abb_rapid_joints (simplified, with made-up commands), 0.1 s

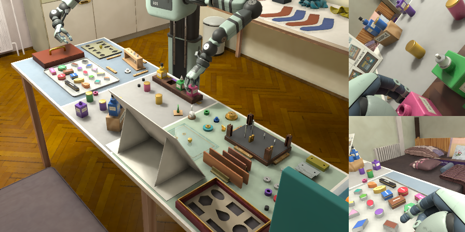R joints 101 77 29 68 -22 -61 -35, 436 -432 117, -15 80 -58, 99 17 -2, 14, tips 12 21 104, 13 58 106, 5 37 62, -9 34 55. L joints 119 92 37 115 32 12 -92, 414 384 61, 0 1 -100, -96 27 1, 34, tips 13 -16 104, 20 -62 105, 5 -62 106, -8 -36 47. Torso joints 743. Base. Camera 1749 1196 942, -69 -47 -56, -57 82 0
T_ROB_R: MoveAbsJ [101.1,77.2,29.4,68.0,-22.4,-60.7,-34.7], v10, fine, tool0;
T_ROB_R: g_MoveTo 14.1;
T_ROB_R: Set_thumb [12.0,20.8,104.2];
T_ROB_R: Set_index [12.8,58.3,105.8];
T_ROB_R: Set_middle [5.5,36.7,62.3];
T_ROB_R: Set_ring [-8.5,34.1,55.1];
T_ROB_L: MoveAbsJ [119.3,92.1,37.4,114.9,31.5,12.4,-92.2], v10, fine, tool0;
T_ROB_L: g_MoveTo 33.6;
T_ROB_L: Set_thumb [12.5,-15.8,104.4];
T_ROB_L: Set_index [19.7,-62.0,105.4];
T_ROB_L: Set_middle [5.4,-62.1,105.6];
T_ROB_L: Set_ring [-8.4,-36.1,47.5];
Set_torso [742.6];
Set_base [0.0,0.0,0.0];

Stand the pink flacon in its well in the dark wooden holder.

T_ROB_R: g_MoveTo 13.7;
T_ROB_R: Set_thumb [12.2,21.0,104.2];
T_ROB_R: Set_index [12.2,57.7,105.0];
T_ROB_R: Set_middle [5.4,36.8,62.5];
T_ROB_R: Set_ring [-8.5,34.1,55.2];
T_ROB_L: MoveAbsJ [118.5,91.3,36.4,114.2,29.4,12.4,-92.4], v50, fine, tool0;
T_ROB_L: g_MoveTo 18.8;
T_ROB_L: Set_thumb [14.3,-37.3,99.3];
T_ROB_L: Set_index [18.6,-50.9,103.3];
T_ROB_L: Set_middle [5.0,-51.0,102.4];
T_ROB_L: Set_ring [-8.4,-36.1,47.4];
